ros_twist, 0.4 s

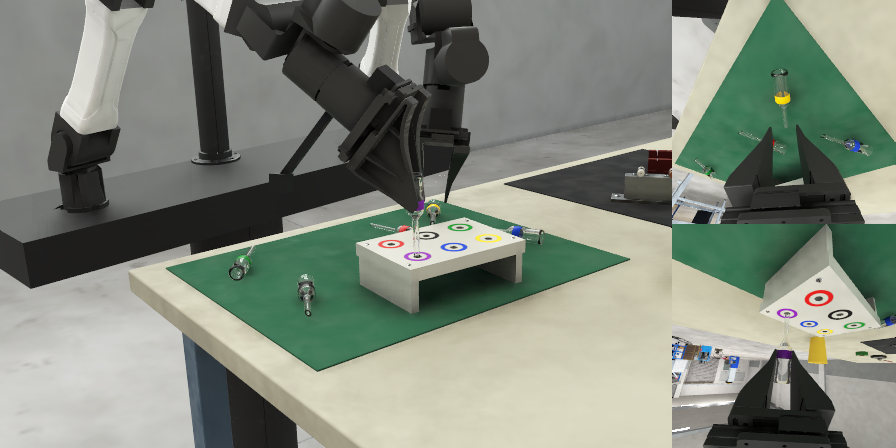R 603 -166 116, 70 33 -63, -43 90 0, 19. L 436 53 46, 10 -26 -96, 75 65 -10, 32. Camera 1193 -773 359, -73 62 -30, 66 75 -5

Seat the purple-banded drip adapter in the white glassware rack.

right_twist: {linear: {x: 0.001, y: -0.001, z: -0.026}, angular: {x: 0.02, y: -0.02, z: -0.02}}
right_gripper: {position: 0.015}
left_twist: {linear: {x: 0.000, y: 0.000, z: 0.000}, angular: {x: 0.00, y: 0.00, z: 0.00}}
left_gripper: {position: 0.032}
